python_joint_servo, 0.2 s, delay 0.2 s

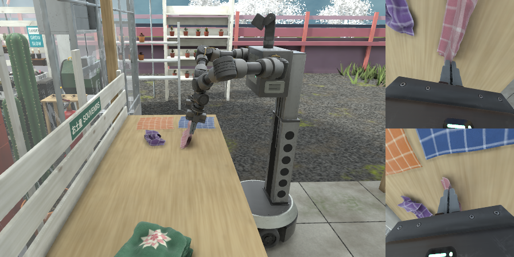R joints 97 -10 -119 84 -61 -4 95, 531 38 898, 23 0 -97, -97 1 -23, 2. L joints 98 36 -122 109 -57 -15 -111, 534 267 898, 24 -1 -97, -97 1 -24, 2. Torso joints 771. Base. Camera 604 1750 1486, -5 -93 -36, -100 5 0
right.servo_j([1.689, -0.174, -2.081, 1.467, -1.070, -0.066, 1.662])
right.gripper.move(0.002)
left.servo_j([1.713, 0.627, -2.127, 1.902, -1.000, -0.266, -1.929])
left.gripper.move(0.002)
torso.move(0.771)
base.move(0.000, 0.000, 0.000)

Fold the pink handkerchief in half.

right.servo_j([1.631, -0.207, -2.098, 1.630, -1.132, -0.346, 1.852])
right.gripper.move(0.000)
left.servo_j([1.636, 0.680, -2.161, 2.081, -0.934, -0.594, -1.867])
left.gripper.move(0.000)
